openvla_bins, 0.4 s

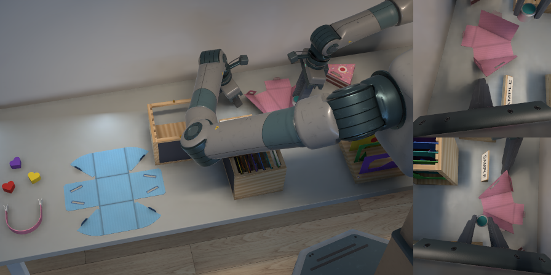R 293 -122 2072, -20 61 76, -10 -79 61, 34. L 103 -116 2152, 33 43 84, 47 70 -53, 0. Base. Camera 1658, 0 -61 -79

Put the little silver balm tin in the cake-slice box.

108 95 159 127 123 123 48 128 128 128 128 128 128 0 128 128 128
